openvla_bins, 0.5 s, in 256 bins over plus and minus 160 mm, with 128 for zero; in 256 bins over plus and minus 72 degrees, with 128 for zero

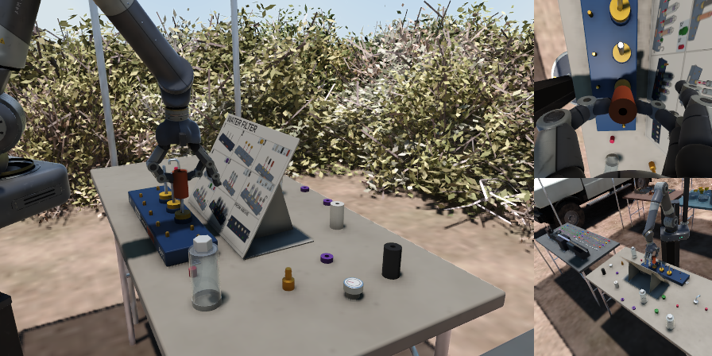R -235 5 1148, -4 90 42, 92 -13 37, 30, tips 0 -28 157, 30 94 176, 0 25 159, -30 95 176. Base. Camera 518, -2 -95 -31

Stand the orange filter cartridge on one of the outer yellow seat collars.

128 157 137 128 128 128 24 128 128 128 128 128 128 128 128 128 128 128 128 128 128 128
